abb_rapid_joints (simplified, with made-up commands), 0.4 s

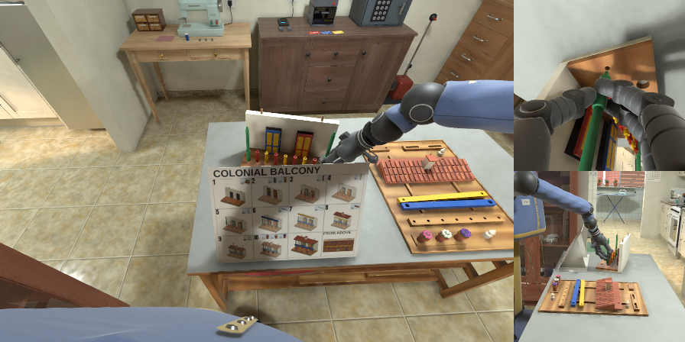R joints 100 35 -114 114 -42 -10 -2, 754 2 883, 27 41 -87, -95 27 -17, 2, tips 0 -15 176, 15 3 175, -15 16 179. Torso joints 667. Base. Camera 129 24 1479, 60 25 -76, 38 -93 0
MoveAbsJ [100.5,34.9,-114.1,114.4,-42.3,-10.1,-1.5], v10, fine, tool0;
g_MoveTo 2.5;
Set_thumb [0.0,-15.3,175.9];
Set_index [15.2,3.2,175.1];
Set_middle [-15.2,16.2,178.6];
Set_torso [667.0];
Set_base [0.0,0.0,0.0];

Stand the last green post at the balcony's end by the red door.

MoveAbsJ [99.9,35.2,-114.1,114.2,-41.7,-9.9,-2.0], v10, fine, tool0;
g_MoveTo 0.0;
Set_thumb [0.0,-7.7,173.0];
Set_index [15.2,3.4,175.1];
Set_middle [-15.2,4.3,173.7];
